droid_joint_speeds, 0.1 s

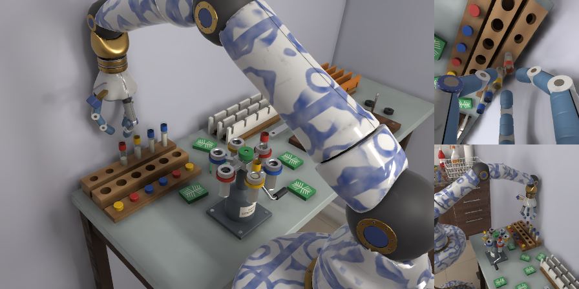R joints -2 52 -2 61 1 67 1, 658 10 150, -1 -1 -100, 100 -1 -1, 28, tips 0 -22 146, 19 11 146, -19 11 146. Torso joints 534. Base. Camera -12 408 653, 55 -60 -58, -71 -70 5

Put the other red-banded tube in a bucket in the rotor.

[-0.03, 0.00, -0.02, -0.01, -0.03, -0.02, 0.03, 0.80, 0.000, 0.000, 0.000, 0.000, 0.000, 0.000, 0.000, 0.000, 0.000, 0.000, 0.000, 0.000, 0.00]
